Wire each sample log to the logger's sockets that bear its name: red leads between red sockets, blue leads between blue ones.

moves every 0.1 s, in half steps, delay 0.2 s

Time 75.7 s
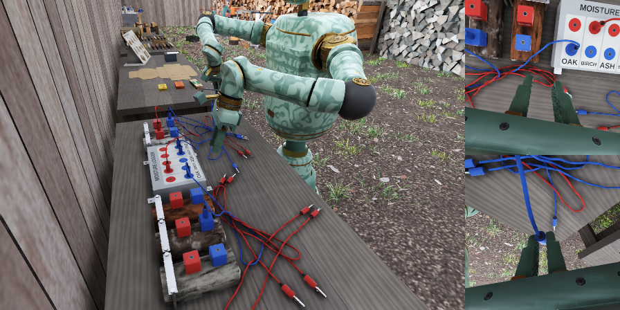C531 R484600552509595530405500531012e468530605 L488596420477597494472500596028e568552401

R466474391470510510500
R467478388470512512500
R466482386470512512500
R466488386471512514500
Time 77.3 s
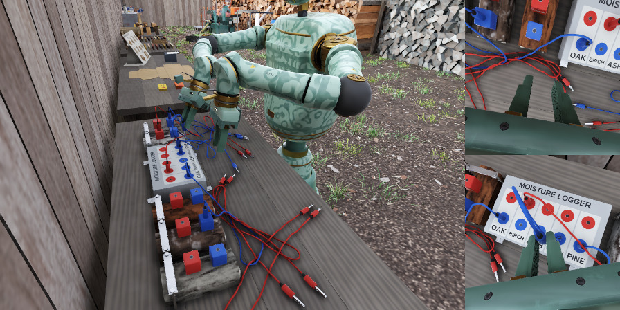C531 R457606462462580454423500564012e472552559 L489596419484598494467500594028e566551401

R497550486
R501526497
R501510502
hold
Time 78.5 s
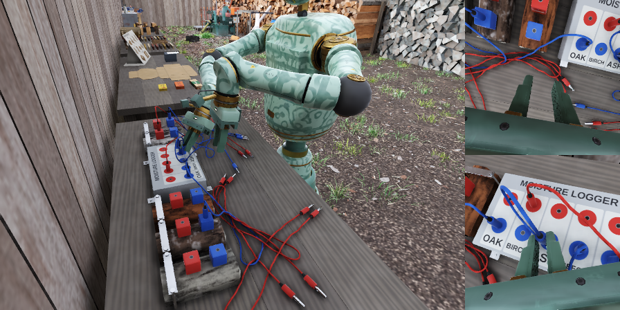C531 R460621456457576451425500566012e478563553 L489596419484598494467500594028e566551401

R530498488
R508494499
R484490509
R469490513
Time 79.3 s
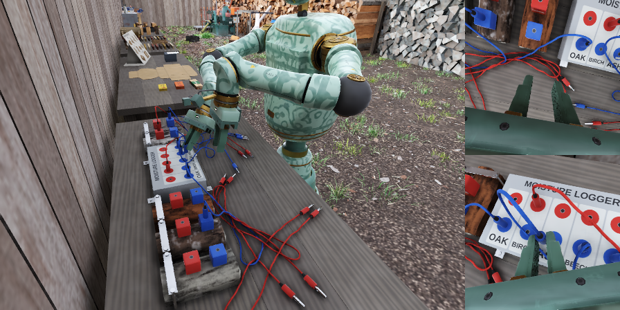C531 R459618456457576451425500566012e477562554 L489596419483598494467500594028e566551401

R493498503
R501498502498500501500
hold
hold
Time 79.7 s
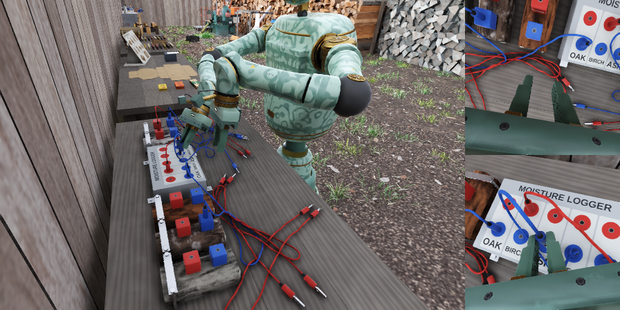C531 R456618457457576451425500566012e476562555 L489596419484598494467500594028e566551401

R500506500
R502512499
R502516499
R503518501
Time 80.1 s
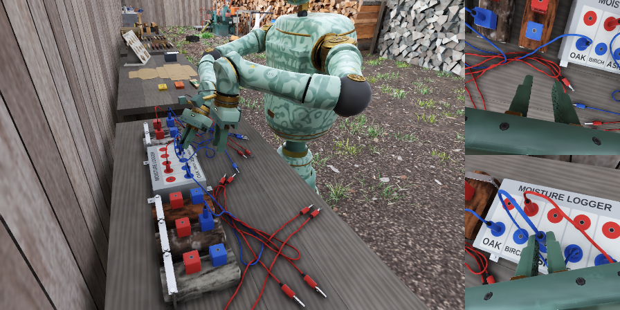C531 R457619457457576451425500566012e476563555 L489596419484598494467500594028e566551401

R501520502
R501518502
R498512501
R498504501
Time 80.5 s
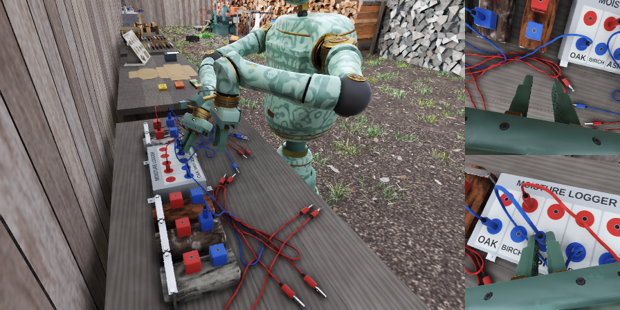C531 R457623457457576451425500566012e477565555 L489596419483598494467500594028e566551401

hold
hold
R498510501
R498520501
R498528501e507508495
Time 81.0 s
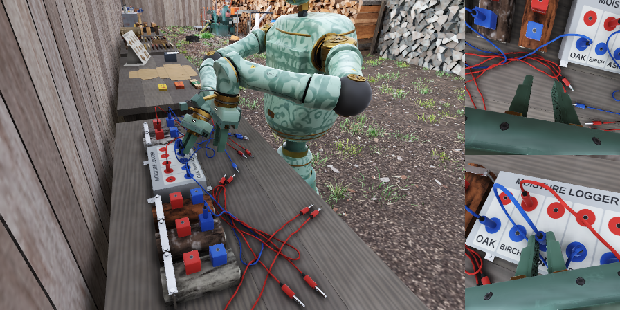C531 R457624457457576450425500566012e477566555 L489596419483598494467500594028e566551401

R498532501
R498538501
R499538503504500498500
R499528503
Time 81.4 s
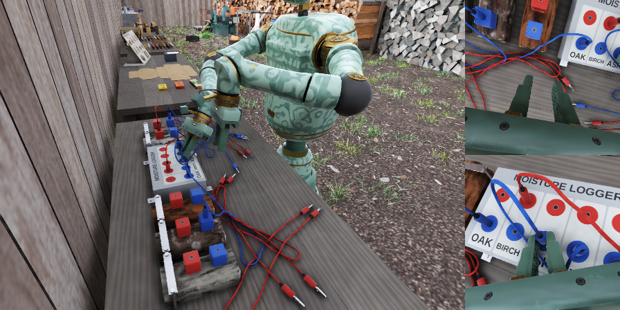C531 R457628457457575450425500566012e479568555 L489596419483598494467500594028e566551401

hold
hold
hold
hold
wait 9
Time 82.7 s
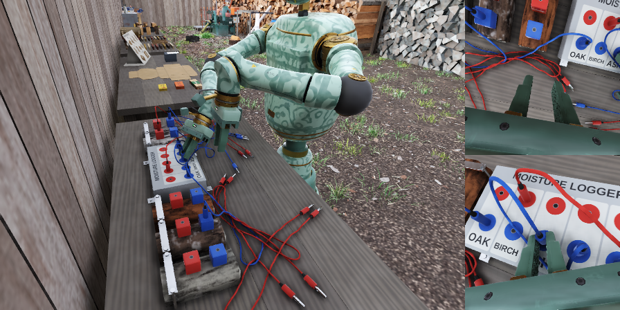C531 R457628457456574449424501565012e479568555 L489596419483598494467500594028e566551401

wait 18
R499514503
R499504503506500498516
R499502503
hold
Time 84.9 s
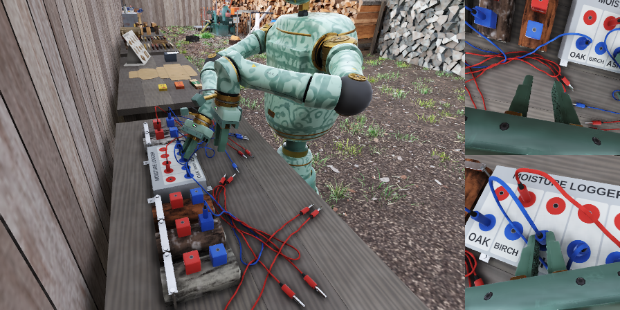C531 R457628457457575449424501565012e478568555 L489596419483598494467500594028e566551401

hold
R503496501
R510482509
R520466522
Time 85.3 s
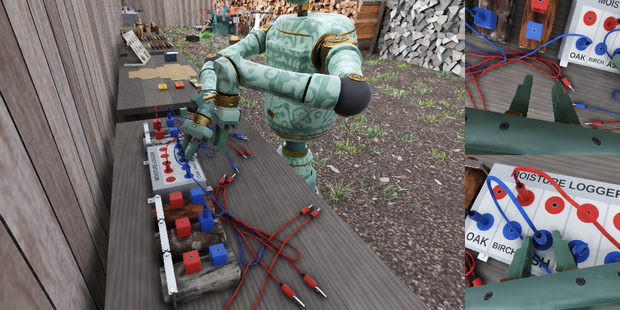C531 R457628457457576451424500566028e478568555 L489596419483598494467500594028e566551401

R530446537e471468536
R534432551501504497503
R525432570503510497503
R510444587505518496500
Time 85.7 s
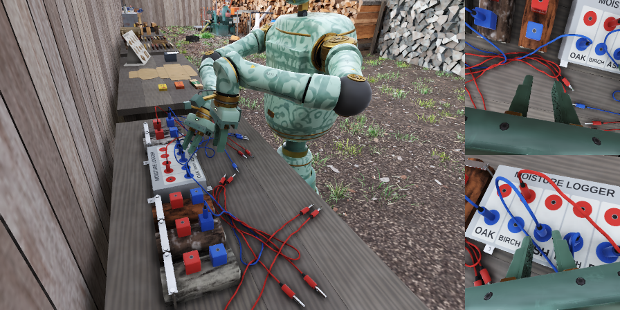C531 R461620463457576451425500566029e473562562 L489596419483598494467500594028e566551401

R492458601506522493500
R478470609506524493500e476466577
R472478615506522493500e479466586
R472482615506520493500
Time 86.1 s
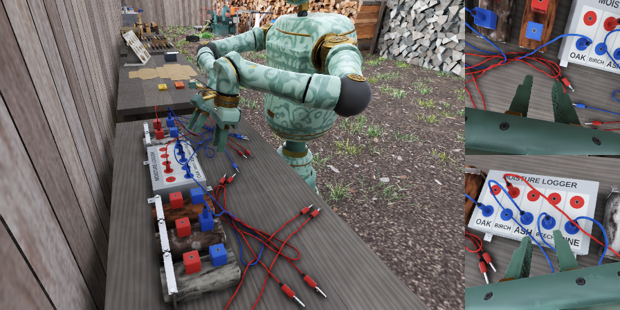C531 R462609482454579459433500575031e467555576 L489596419483598494467500594028e566551401

R471484614504518494500
R468486612504518494500
R467486615504516494500
R467486615504516494500
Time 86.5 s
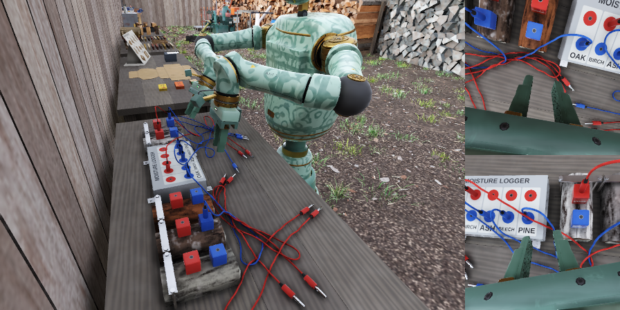C531 R456605505452582468444501583031e466550596 L489596419483598494467500594028e566551401

R468486612505514496500
R467488615505514496500
R467488615502514495500
R467488615502514495500e543482595
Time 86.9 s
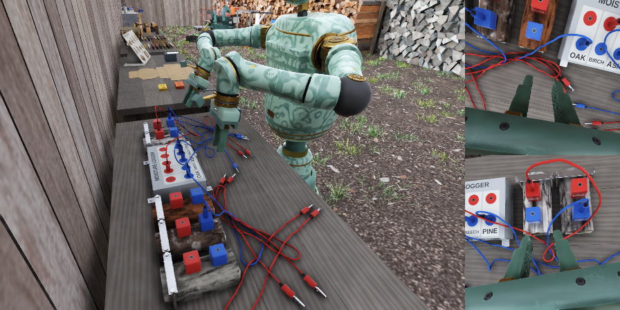C531 R449602529452584475453500588031e470548617 L489596419483598494467500594028e566551401

R467488613502514495500
R468490612502514495500
R468490612502514495500
R468490611504514494500
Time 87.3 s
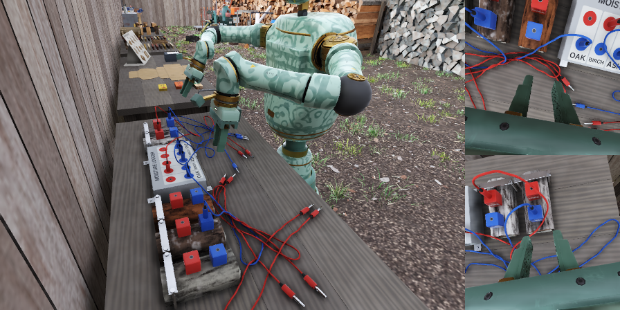C531 R442600553453586480462501593031e480545637 L489596419483598494467500594028e566551401

R467490613502514495500
R468490612502514495500
R468490611502516495500
R468490611502516495500
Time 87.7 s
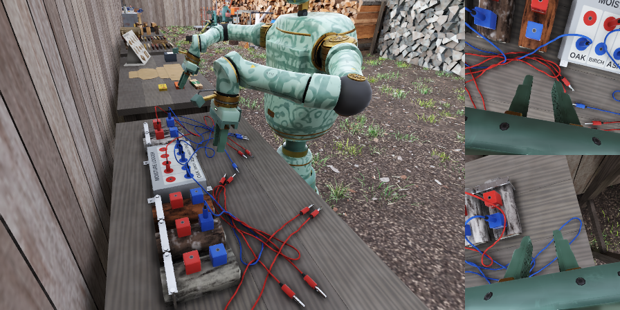C531 R435598576455588486472501596031e493544650 L489596419483598494467500594028e566551401

R468492611502516495500
R468490612502516495500
R468490611502518495500
R468490611501520493500
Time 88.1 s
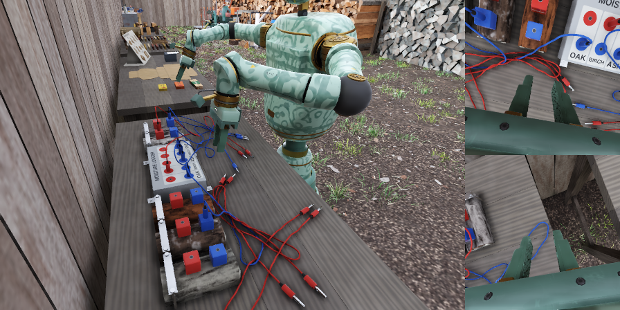C531 R427596599457590492483501598031e502543657 L489596419483598494467500594028e566551401

R468492611501522491500
R468492606501524491500
R475494586501524491500
R483494563501522493500
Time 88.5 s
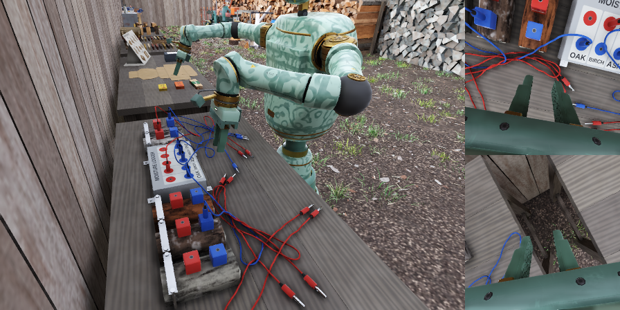C531 R420594622462592498497501600031e505543659 L489596419483598494467500594028e566551401

R492496534
R498498510502504499500
hold
hold
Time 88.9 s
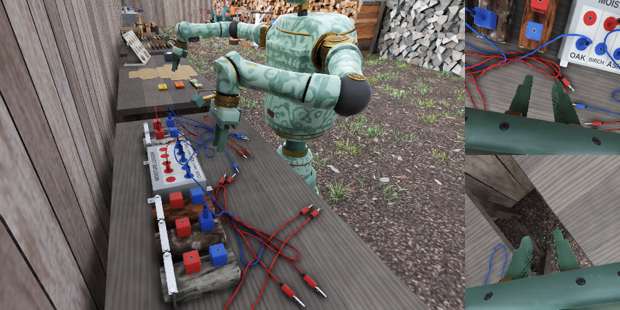C531 R417593634466594503509500600031e503543658 L489596419483598494467500594028e566551401

L502502504501510493500
L501504508503520486500
L502506516504532479500
L505510528504542472500
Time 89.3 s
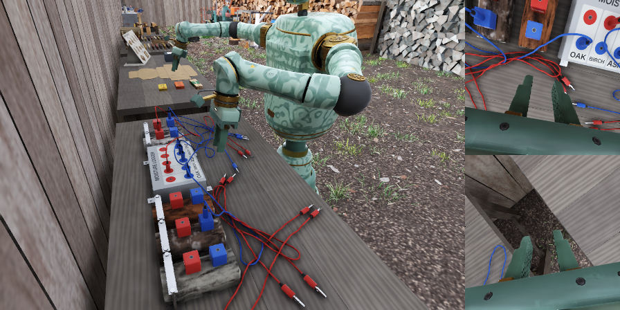C531 R417593634466594503509500600031e503543658 L489596420487599496471500596028e564551402

L507516543502548469500
L509522554502548467500
L511526565498548468500
L513530573494548470500
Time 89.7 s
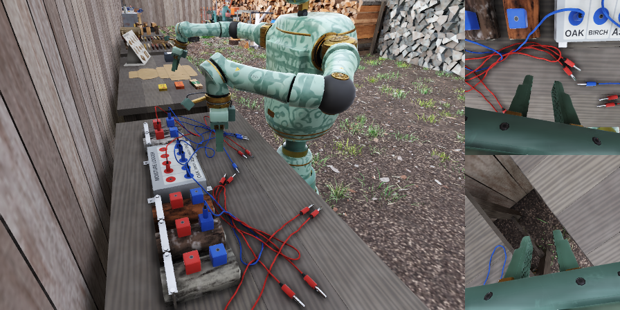C531 R417593634466594503509500600031e503543658 L490599427506600499502501600028e553551405

L516536580492548469500
L515538585490548470500
L514540585488548470500
L514544585484548472500
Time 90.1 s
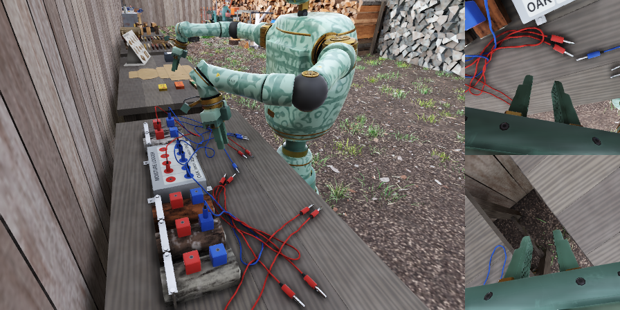C531 R417593634466594503509500600031e503543658 L493606442527596489537501593028e539552414

L515546585483548475500
L514546581481546475500e426504587
L513548575478548479500e426496600
L511550565475548480500
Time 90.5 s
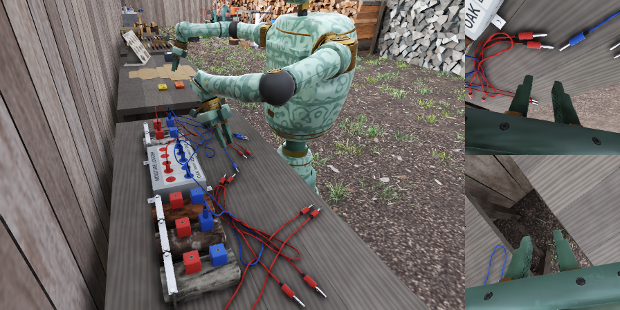C531 R417594634466594503509500600031e503543658 L496616460537586466567500574028e522554430

L510550556475548482500e450518605
L508550544476546484500e463522600
L506542530478538489500
L503532518485528495500
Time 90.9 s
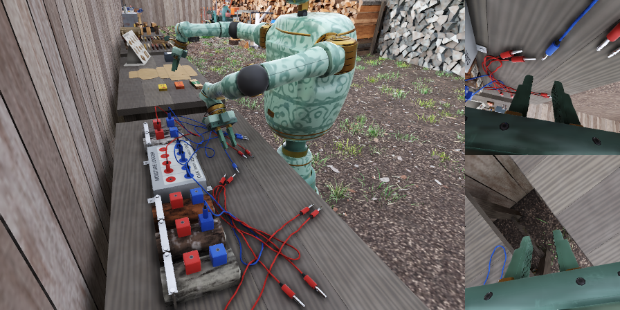C531 R417594634466594503509500600031e503543658 L498627473533572439588500547028e511556453

L503518507493514499500
hold
L500502500500500500500
L500500500
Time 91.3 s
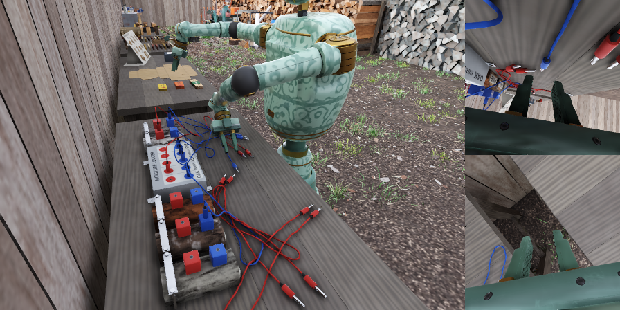C531 R417593634466594503509500600031e503543658 L498633476524564427595500531028e509560460

L503502497
L509514481
L514528466500500500496
L516536461
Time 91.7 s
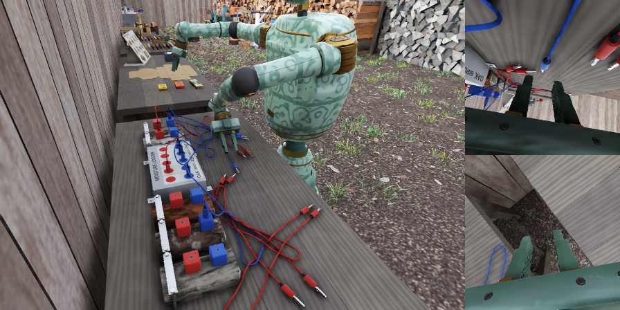C531 R417594634466594503509500600031e503543658 L499633476524564427595500531028e510561459

L514538466
L509534479
L504526490e513530490
L503514497
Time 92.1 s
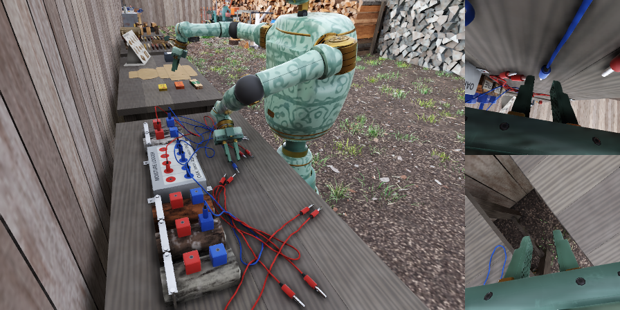C531 R417593634466594503509500600031e503543658 L501641468524564427595500531024e513567453

hold
hold
L500500500500500500494
hold
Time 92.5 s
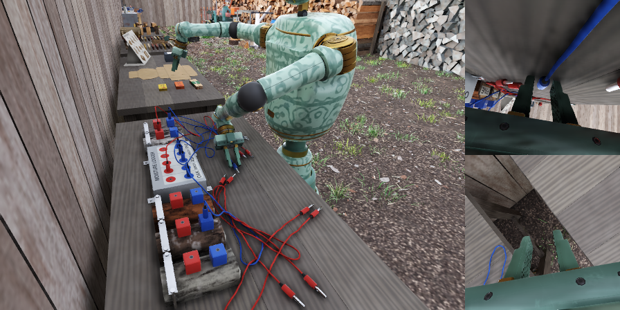C531 R417593634466594503509500600031e503543658 L502644467524564427595500531024e514569453

hold
hold
L500500500500500500481
hold
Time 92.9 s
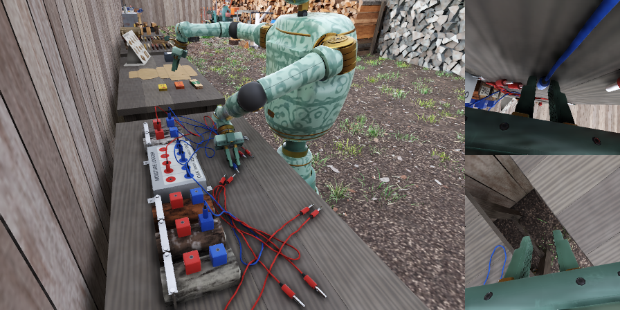C531 R417594634466594503509500600031e503543658 L502644467524564427595500531019e514569453

hold
hold
R505500496499492492500 L500484500503500501500
R511504489499482481500e481492491 L499464498503498501500
R528510478500472470500 L492440490510490504500
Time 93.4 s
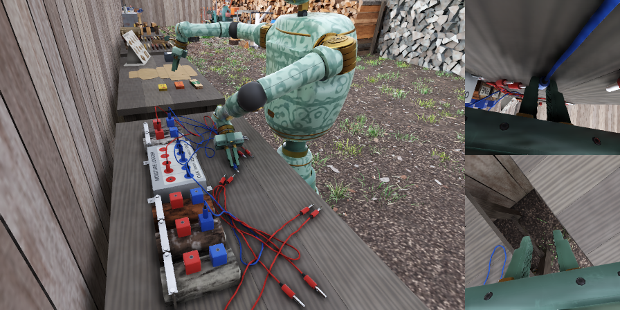C531 R417594633468595502507500600031e503543658 L502643468524564427595500531012e514568452

R544516465504464462500 L486422482518480508500
R564526450505460459500 L479420470526470511500
R576532438507460458500 L475426461530462516500e539452410
R583536433510462461500 L472432453534458520500
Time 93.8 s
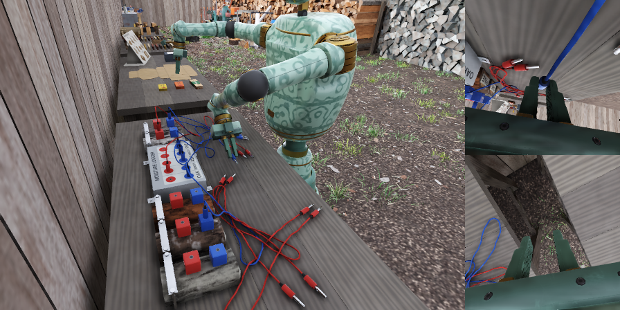C531 R425597627492600499483499599031e497542654 L499628464529574439590501543012e515555441

R584538431512466465500 L469438446533458523500
R586538430512468467500 L466444438530458526500
R585540433513470469500e470500474 L467450436529460529500
R583542433516472472500 L467456431526460531500
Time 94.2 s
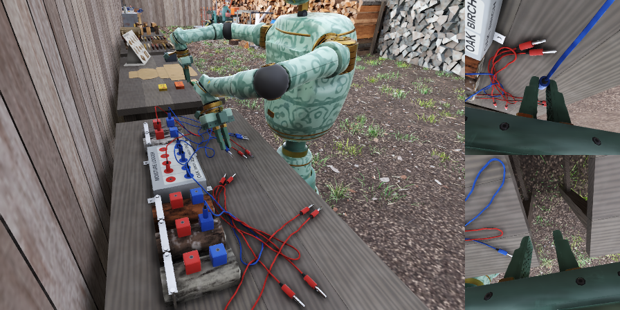C531 R443605612517598509458500591031e492544650 L492615453529591469573500569012e528549423

R581542434517472473500 L468460429524460533500
R581546434517470473500 L470466426523458534500
R580546437517470473500 L471472425520458537500
R578550438522468474500 L472478427516458539500
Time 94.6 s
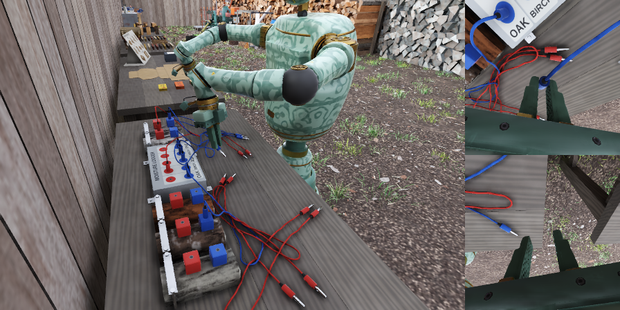C531 R460614599532591526439499579031e484545642 L485606438512599493549500587012e543549410

R573552440524468475500 L475482428512460540500
R565556447529464475500 L476486432510460539500
R559558454529464477500 L478490436508460540500
R542552465525470481500 L481496439504458542500
